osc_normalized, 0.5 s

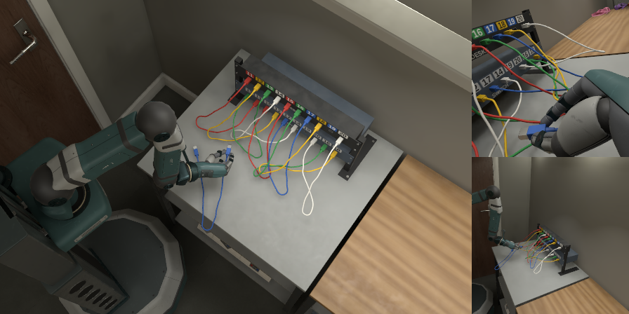R 534 -141 903, 81 30 -51, 35 -94 2, 3, tips 17 34 124, 16 59 126, 6 45 63. Base. Camera 129 -672 2480, 25 30 -92, 75 -66 -1

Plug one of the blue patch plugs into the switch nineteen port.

[0.282, -0.635, 0.207, -0.012, -0.041, -0.220, 1.00, -0.001, 0.014, -0.010, -0.002, -0.011, -0.010, 0.000, 0.000, 0.000, 0.000, 0.000, 0.000]
